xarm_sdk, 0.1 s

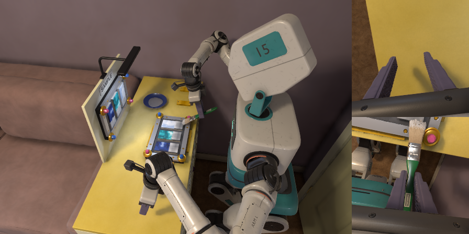R 288 -143 106, -26 -5 -97, 9 -100 3, 16. L 429 334 82, 24 1 -97, 4 -100 0, 56. Base. Camera 241 694 884, 15 -71 -69, -98 -20 0
right.set_servo_cartesian([287.6, -142.6, 106.3, 178.0, 15.0, 4.4])
right.set_gripper_position(107)
left.set_servo_cartesian([428.5, 334.4, 82.0, -180.0, -13.9, 2.0])
left.set_gripper_position(370)
base.move(0.0, 0.0, 0.0)

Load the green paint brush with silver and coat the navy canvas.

right.set_servo_cartesian([285.8, -142.7, 117.9, 179.4, 15.3, 4.8])
right.set_gripper_position(3)
left.set_servo_cartesian([428.6, 334.4, 82.2, -179.9, -13.8, 2.0])
base.move(0.1, 0.1, 0.0)
